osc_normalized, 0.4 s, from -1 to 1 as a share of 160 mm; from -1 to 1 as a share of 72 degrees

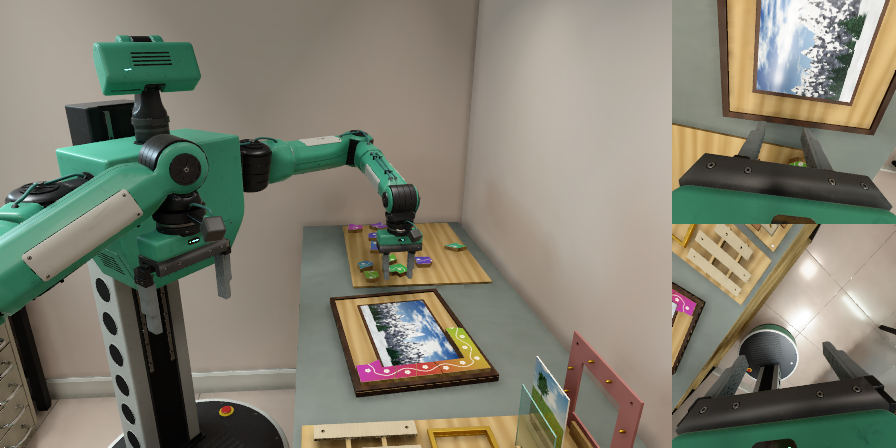R 447 -225 293, 0 -1 -100, 0 -100 1, 110. L 425 421 77, 0 0 -100, -73 -68 0, 51. Base. Camera 981 -581 638, -57 75 -35, 80 60 -1

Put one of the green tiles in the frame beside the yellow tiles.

[0.000, 0.000, 0.000, 0.000, 0.000, 0.000, -1.00, -0.539, 0.253, -0.069, 0.000, -0.005, -0.011, 0.07, 0.000, 0.000, 0.000]
